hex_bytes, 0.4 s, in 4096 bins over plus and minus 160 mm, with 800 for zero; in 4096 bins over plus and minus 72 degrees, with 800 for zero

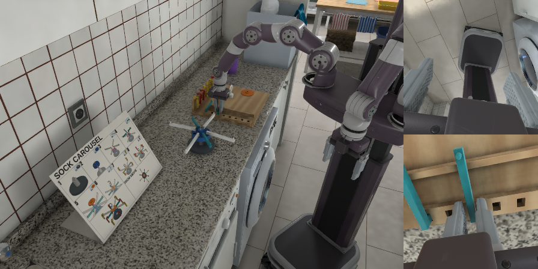R 94 926 1481, 0 100 -1, 92 0 -39, 17. L 443 691 770, 0 100 0, -60 0 80, 94. Base. Camera 971, 0 59 80, 100 0 0

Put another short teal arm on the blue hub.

7FE808833800800800D27800800800800800800000800800800
